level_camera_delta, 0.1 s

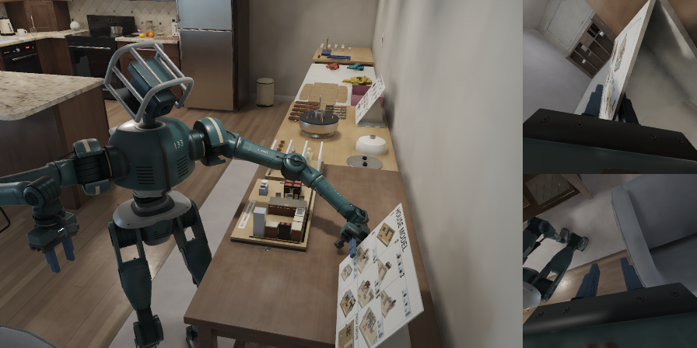R -504 667 788, 0 100 1, -35 1 -94, 39. L 307 762 939, -22 0 -98, 85 49 -19, 26. Base. Camera 855, 1 46 89, 100 -1 0

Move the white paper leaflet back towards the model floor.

R500500500 L501500499500500500500 B500500500
